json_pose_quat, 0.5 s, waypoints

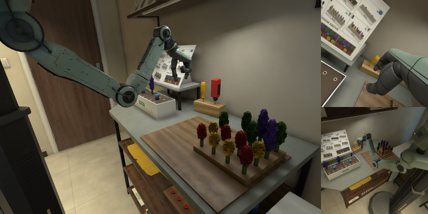R 590 -418 253, 0 1 -100, 73 -68 0, 31, tips 19 22 149, 20 91 150, 8 52 89, -13 48 80. Base. Camera -368 -574 446, 89 27 -35, 26 -96 -8
{"arm": {"position": [0.590, -0.418, 0.253], "rotation": [0.002, -0.917, -0.399, -0.002], "gripper": 0.031, "thumb": [0.019, 0.022, 0.149], "index": [0.020, 0.091, 0.150], "middle": [0.008, 0.052, 0.089], "ring": [-0.013, 0.048, 0.080]}, "base": [0.000, 0.000, 0.000]}

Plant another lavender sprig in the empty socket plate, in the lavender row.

{"arm": {"position": [0.465, -0.574, 0.236], "rotation": [-0.001, -0.917, -0.400, 0.000], "gripper": 0.030, "thumb": [0.020, 0.021, 0.149], "index": [0.020, 0.090, 0.150]}}
